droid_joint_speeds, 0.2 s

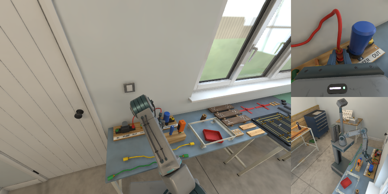R joints -28 61 -27 115 15 -43 25, 670 -18 88, 82 -23 -53, -27 -96 0, 20. Torso joints 577. Base. Camera 11 146 844, 81 -4 -59, -5 -100 0

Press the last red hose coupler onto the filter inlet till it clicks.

[-0.01, 0.01, 0.00, 0.00, 0.02, 0.00, 0.00, 1.00, 0.000, 0.000, 0.000, 0.00]
